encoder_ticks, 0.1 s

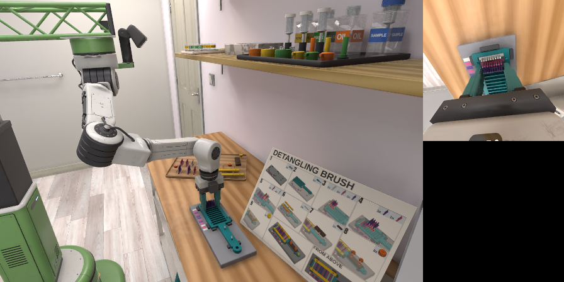R joints 96 75 -119 118 62 -73 117, 643 -282 48, 0 0 -100, 100 6 0, 45. Torso joints 536. Base. Camera 412 -997 620, 30 87 -38, 94 -34 -4
3139,2902,698,3393,2758,1214,3380,45,536,0,0,2048

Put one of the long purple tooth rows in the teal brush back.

3138,2902,697,3393,2758,1213,3380,53,535,0,0,2048
